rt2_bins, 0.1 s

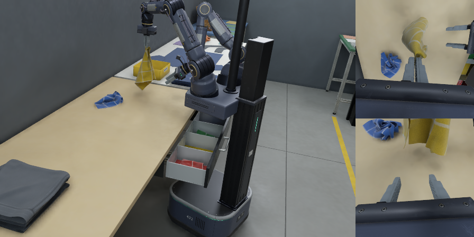R 405 45 924, 64 43 -63, 59 -81 5, 57. L 535 119 1135, 0 0 -100, -94 -35 0, 3. Base. Camera -880 1708 1633, 52 -74 -42, -79 -61 8

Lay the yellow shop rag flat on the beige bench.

0 125 132 128 131 125 121 122 128 126 130 128 128 128 244 128 128 128
